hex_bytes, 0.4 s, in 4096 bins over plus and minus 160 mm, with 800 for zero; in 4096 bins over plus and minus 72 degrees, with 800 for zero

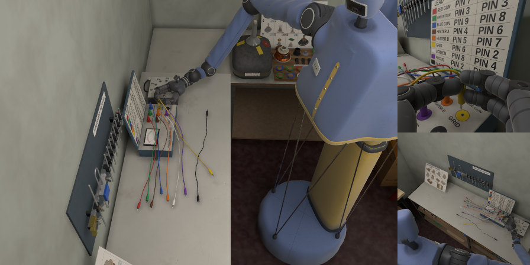R -247 1584 1527, -73 4 -68, -68 6 73, 0, tips 0 -13 160, 15 4 161, -15 11 161. Base. Camera 2503, -1 77 64, 100 2 0

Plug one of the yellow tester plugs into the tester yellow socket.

78B8047DE80081A7B5FFF800800800800800800800800800800800800
